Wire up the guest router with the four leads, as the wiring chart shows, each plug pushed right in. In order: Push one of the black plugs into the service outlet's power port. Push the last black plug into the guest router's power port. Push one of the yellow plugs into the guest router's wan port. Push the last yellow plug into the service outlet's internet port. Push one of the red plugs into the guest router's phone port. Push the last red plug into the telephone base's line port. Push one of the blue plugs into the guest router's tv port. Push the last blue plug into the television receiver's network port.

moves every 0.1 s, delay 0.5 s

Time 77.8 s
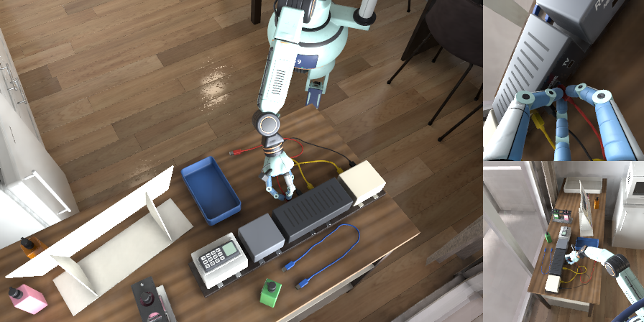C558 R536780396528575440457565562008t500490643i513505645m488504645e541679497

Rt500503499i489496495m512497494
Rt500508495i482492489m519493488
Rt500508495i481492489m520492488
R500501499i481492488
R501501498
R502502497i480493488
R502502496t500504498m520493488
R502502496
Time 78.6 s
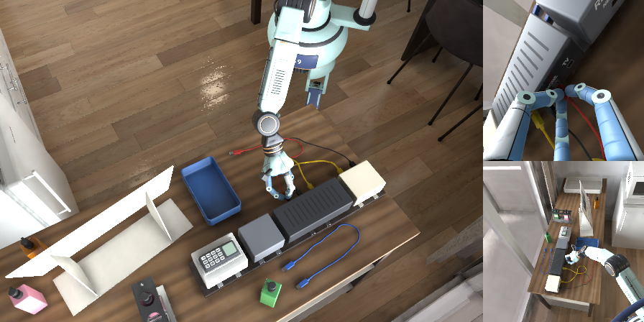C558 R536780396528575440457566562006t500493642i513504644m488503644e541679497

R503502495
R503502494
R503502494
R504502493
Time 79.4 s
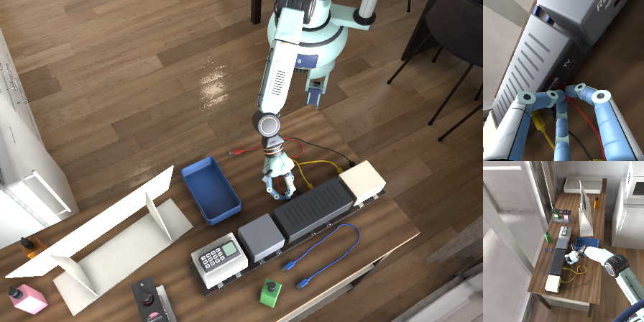C558 R536781395528575440457566562004t500495640i513505644m489503644e541680497

R503503495t500501500
Rm521492486
hold
R502503496i485494491m516494491
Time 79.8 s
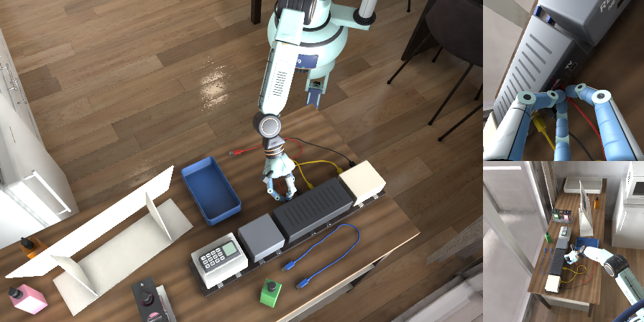C558 R537780394528575440457566562004t500495640i512505644m489504644e541680496

R500501499t500500501i495498498m505498498
R498500503t500499500i501501500m499500500
R497498506t500497500i502502500m497502500
R495495509t500500499i499501500m500501500
R494487512t500498500i501501500m499502500
R492481517501501500500t500487503i509505501m491506501
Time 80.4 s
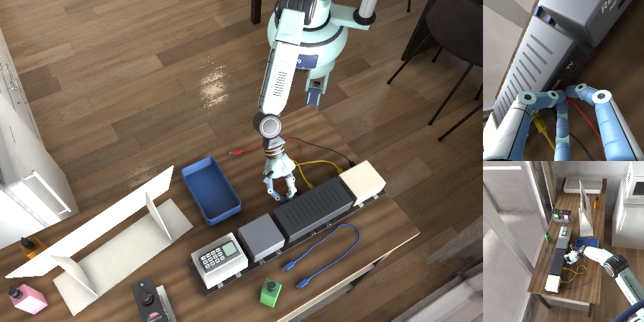C558 R537780394528575440457566562005t500495641i513505644m488504645e541680496

R486481530504503499500t500481504i510507501m489508501
R482485544508506499500t500483504i509507501m490508501
R481490551510508499500t500489503i505504501
R480494552511509499500t500494502i503502501m497503501
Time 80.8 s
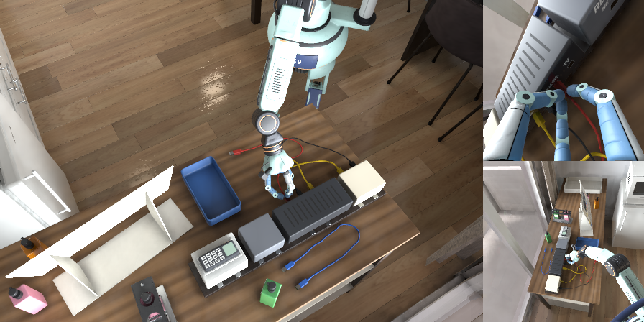C558 R535779397528575440457566562008t500494641i514507645m486505645e541678498

R480497552511508499500
R480498552511508499500
R480497553511509499500
R480497553511509499500t500499500
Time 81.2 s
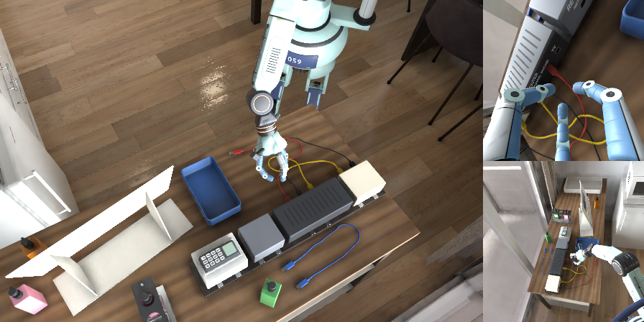C558 R529771412525579444462561570037t500475645i524513646m476513646e540666505

R480497552511509499500
R479497552511509499500
R480497552511509500500
R480497553511509500500
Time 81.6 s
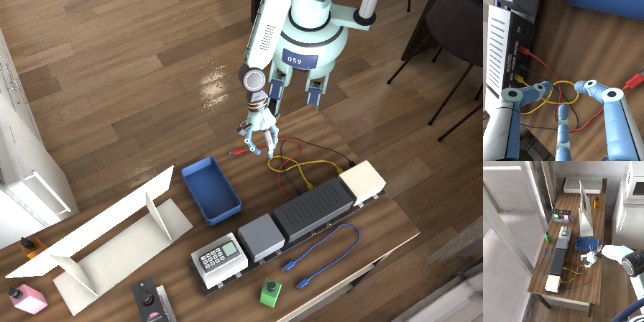C558 R519770438519587455475549583043t500471646i526514647m474515647e538652518

R480497553510509501500
R480497552510510502500
R480497551510510502500
R480497551510510502500
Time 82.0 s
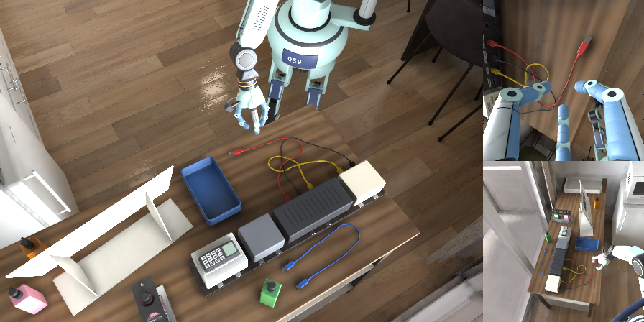C558 R511769459516592464486538591043t500470646i526514647m474515647e537647526

R479497552510510502500
R479497552509510503500
R479497553509510503500
R480497551510510502500
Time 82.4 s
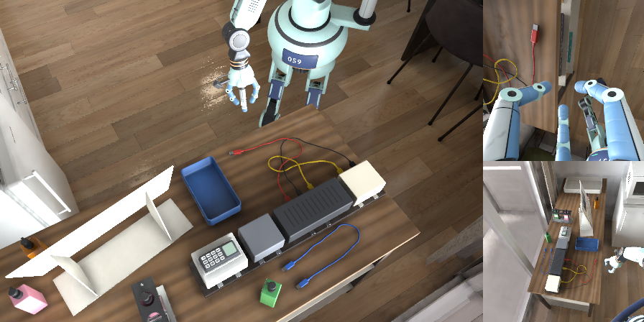C558 R503767482510596475500525597043t500470646i526514647m474515647e537641535

R482498545509509502500
R485498536507507502500
R489499528506506501500
R492499520505504501500
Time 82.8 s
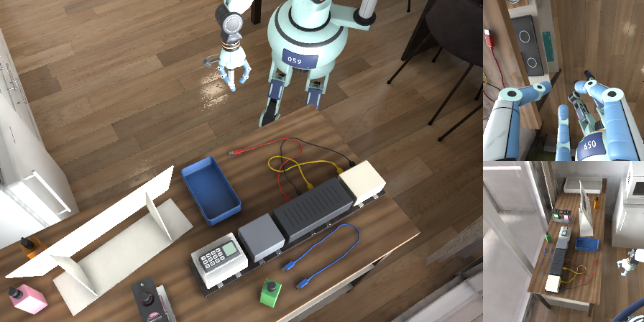C558 R494766505504599486514513598043t500470646i526514647m474515647e537637543

R495500510
hold
R500500500
hold
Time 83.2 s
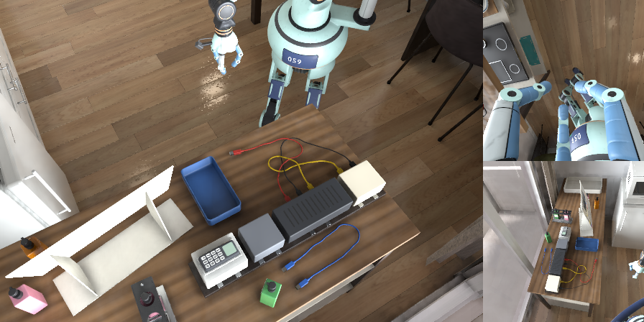C558 R486765524501600497526503596043t500470646i526514647m474515647e536635549

hold
B501498503
B504494508
B507490514
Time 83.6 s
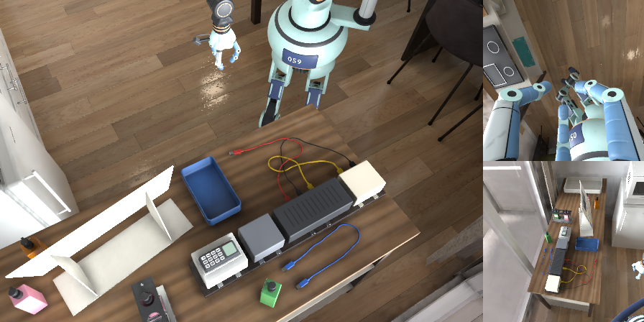C558 R485765527500600500528500596043t500470646i526514647m474515647e535635550

B510486519
B512483524
B514480528
B517477533
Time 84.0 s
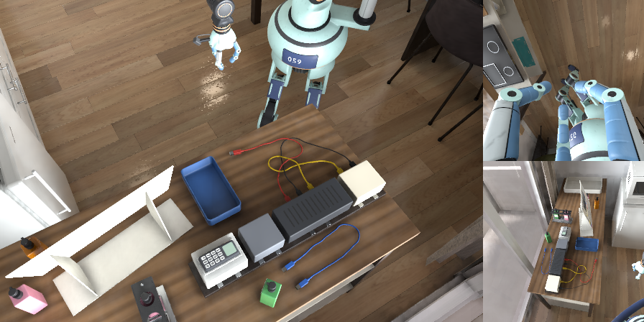C558 R485765526500600500527500596043t500470646i526514647m474515647e534635549

B519474537
B521471542
B523470545
B525468548
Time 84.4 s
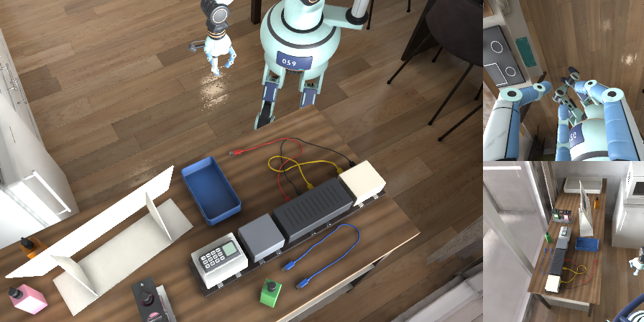C558 R480765519500600500522500598043t500470646i526514647m474515647e530635546

B526466549
B526465550
B526464552
B527463554
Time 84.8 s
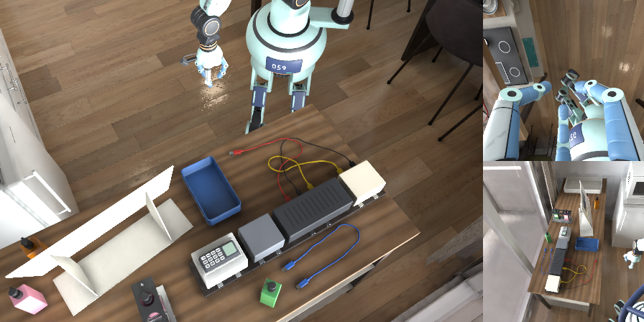C558 R472765502500600500508500600043t500470646i526514647m474515647e517635534

B527464553
B528464553
B528463553
B527464551
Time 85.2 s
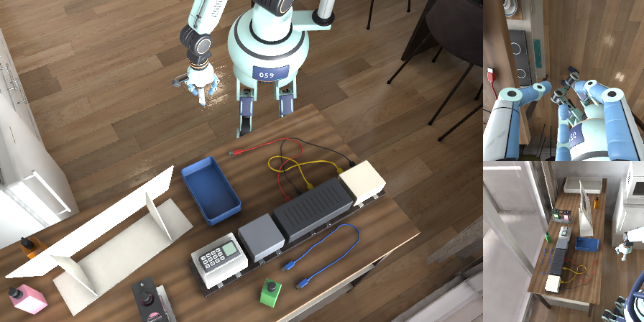C558 R467765481500600500492500600043t500470646i526514647m474515647e506635519

B525466549
B524468547
B522470544
B520473539
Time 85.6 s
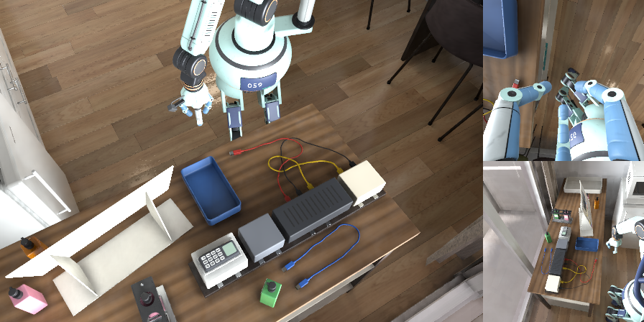C558 R464765458500600500476500597043t500470646i526514647m474515647e497635503

B518475536
B516478532
B513482527
B511485522
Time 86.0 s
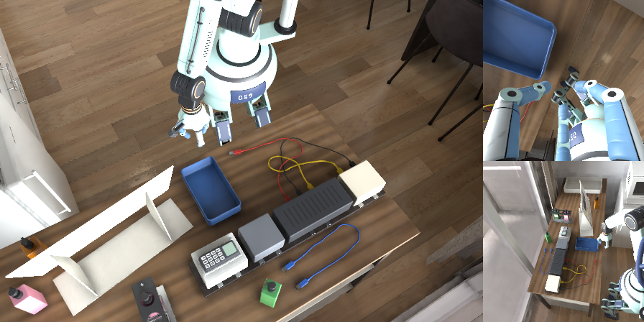C558 R465765438500600500463500593043t500470646i526514647m474515647e491635487

B508488517
B506492512
B503495506
hold
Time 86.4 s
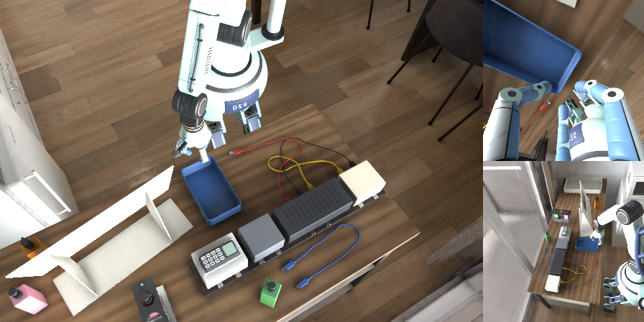C558 R467765424500600500454500589043t500470646i526514647m474515647e488635475

hold
hold
hold
hold
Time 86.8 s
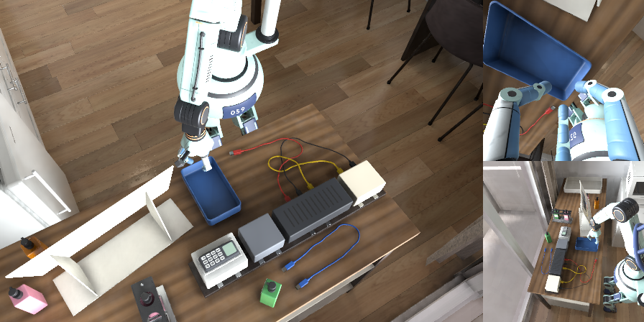C558 R468765419500600500450500587043t500470646i526514647m474515647e488635471

R500512498500501500500
R500524497
R500533496500501500500
R500535497
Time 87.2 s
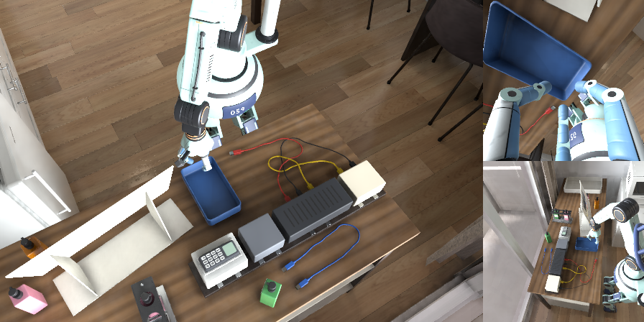C558 R468765419500600500450500587043t500470646i526514647m474515647e487635471

R500530499
R500521500
R500511501
R500503501
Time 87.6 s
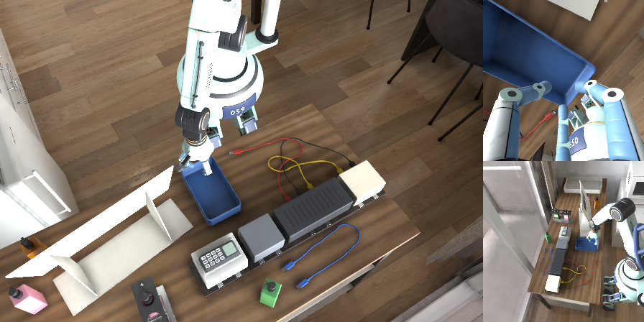C558 R468774418500600500451500587043t500470646i526514647m474515647e486639464

R500500500
hold
R500500500
R498500504500501500500
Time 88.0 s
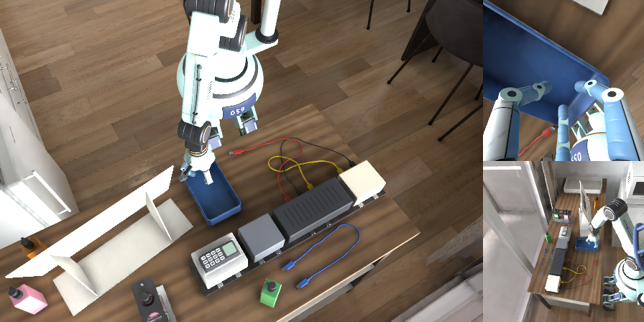C558 R468784418500600500452500588043t500470646i526514647m474515647e484644457

R495500509
R493500513
R492500515
R491500516i500501500
R491500515
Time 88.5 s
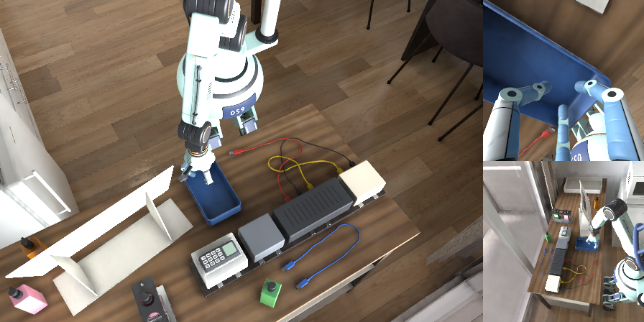C558 R468784418500600500452500588043t500470646i526514647m474515647e484645456

R493500513
R495499510500500500500
R499497503
R502494496
